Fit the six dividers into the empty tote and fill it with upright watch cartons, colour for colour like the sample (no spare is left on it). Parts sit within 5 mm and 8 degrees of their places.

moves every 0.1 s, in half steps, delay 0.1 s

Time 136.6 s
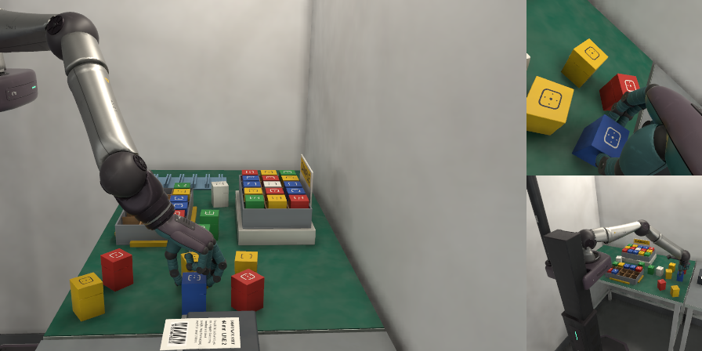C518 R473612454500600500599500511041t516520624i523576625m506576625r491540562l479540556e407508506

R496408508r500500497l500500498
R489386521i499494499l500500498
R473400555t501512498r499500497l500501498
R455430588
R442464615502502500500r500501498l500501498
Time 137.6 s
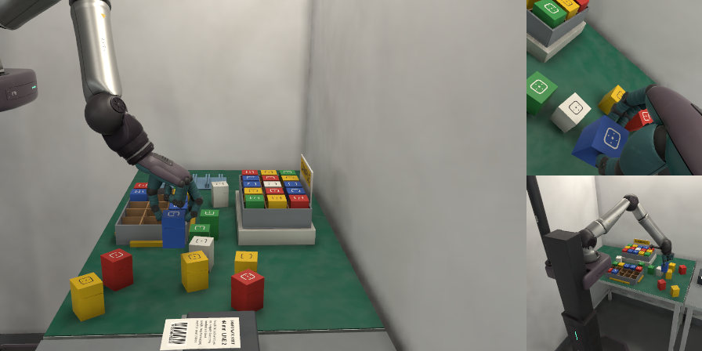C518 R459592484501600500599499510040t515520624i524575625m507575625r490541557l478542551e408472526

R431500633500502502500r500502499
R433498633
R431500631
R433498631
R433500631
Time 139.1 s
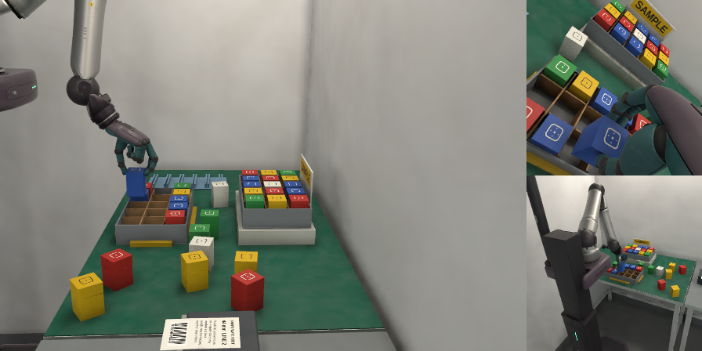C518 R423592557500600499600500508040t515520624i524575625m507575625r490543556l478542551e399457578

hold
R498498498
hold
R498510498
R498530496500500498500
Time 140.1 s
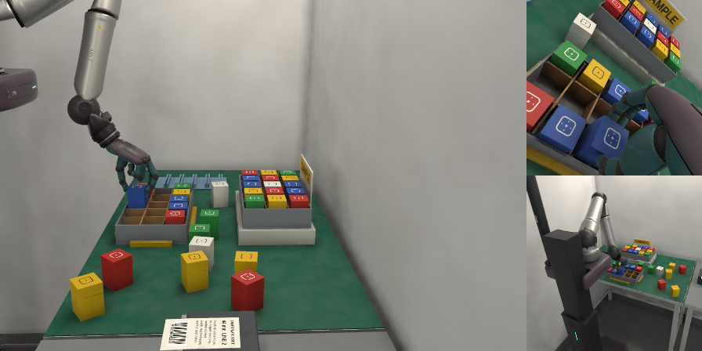C518 R423605558501600499600499507040t515520624i524575625m507575625r490543556l478542551e406470581

Rt500501500i500499500m500499500
R498514498t500498500i500502500m500502500
Rt500496500i500504500m500504500
Ri500504500m500504500
Ri500502500
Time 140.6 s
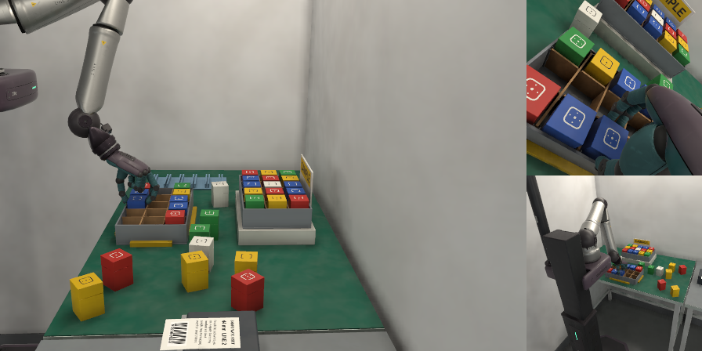C518 R423611557502600499600498507047t515516624i524578625m507578625r490543556l478542551e409480582

Rt500498500r500498504l501498503
Rl500499503
R498486498i500501500r500498507l501498505
R500464494500498500500r500500504l500499503
R513450475500496500500t500498500i500503500m500502500r500500502
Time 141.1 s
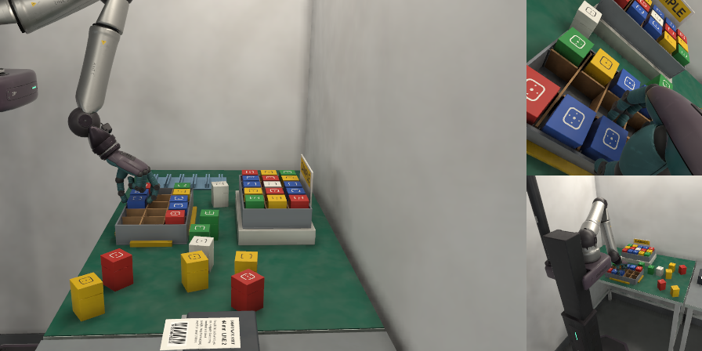C518 R423611557502600499600498507051t515514624i524579625m507580625r490541561l479540555e409479582

R531454441500492500500r500500502l500500502
R551468410500490500500
R562482391500488500500r500500502
R566492383500486500500r500500502l500500502e521496395
R566494381500486500500e519504397
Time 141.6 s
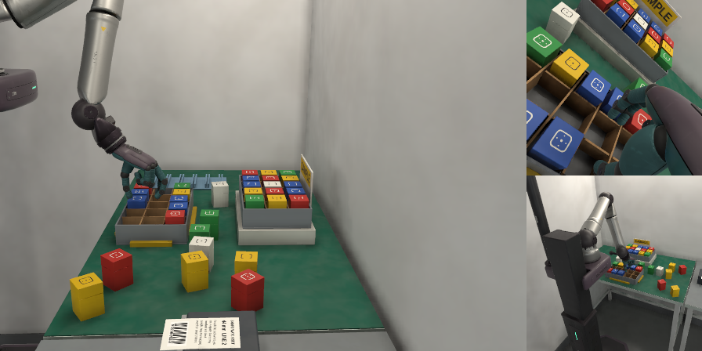C518 R431604543502600499599498513054t515512624i524582625m507581625r490541564l478540558e410471570

R566498381500486502500e515510401
R566498381500486502500l501499501e511514402
R566498379500486500500e509520406
R566498379500486500500e506526412
R566498381500486500500e506534418
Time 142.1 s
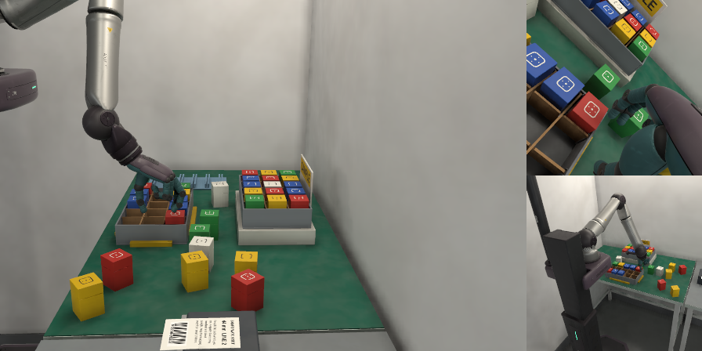C518 R446603519501600500597499523055t515512624i524582625m507581625r490541566l479539560e413473549

R566498383500486500500e506542424
R566498383500486500500
R566498383500486500500
R566498383500486500500
R564500385500486500500
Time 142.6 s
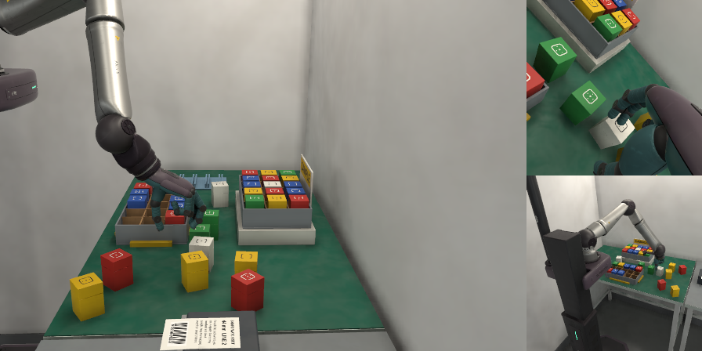C518 R460603495500600500594500533055t515512624i524582625m507581625r490541566l479539560e414481533

R557502397500488500500
R548504416500490500500
R533504442
R518502469
hold
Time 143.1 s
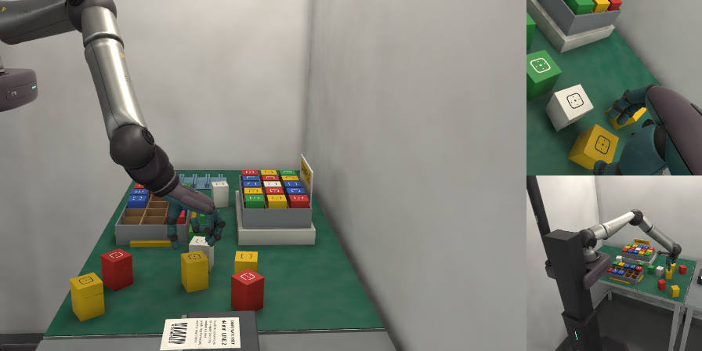C518 R471604477500600501592500540055t515512624i524582625m507581625r490541566l479539560e413495520

hold
hold
hold
R498514502498498500500
R498530502
R498544504
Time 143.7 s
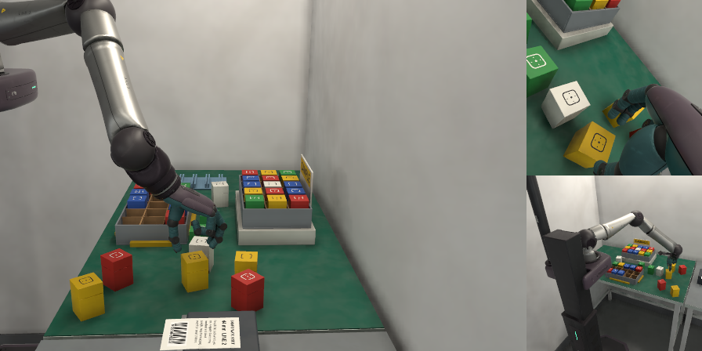C518 R471605476500600500591500540055t515512624i524582625m507581625r490541566l479539560e413497519

R498542502
R498530504
hold
hold
R498500502t500506500i500494500m500494500
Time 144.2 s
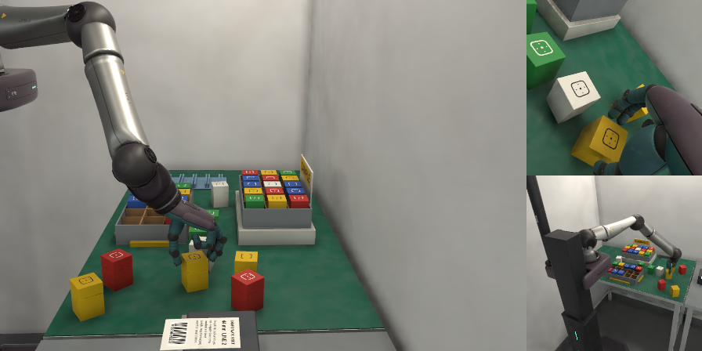C518 R471612476500600500591500541055t515512624i524582625m507581625r490541566l479539560e413502518

Rt500512500i500488500m500488500
Rt500504500i500495500m500495500
Rt501504500l500500499
Rt501509499i499499500m499499499r500500497l500500498
Rt501513498i499496500m499496499l501500497
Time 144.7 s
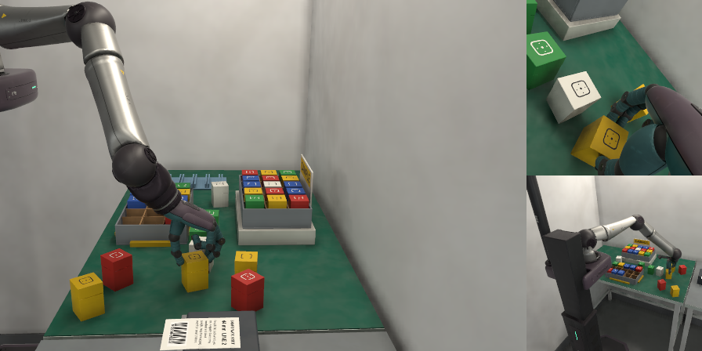C518 R471612476500600500591500541043t515518624i524576625m507576625r490541566l479539559e413502518

R498494500t501511498m500495498r500500497
R498474500t500512498i500492499m500492498r500500497l501501497
R498448502
R496416506r500500497l500500498
R489396513500502500500i499493499r500500497l500500498
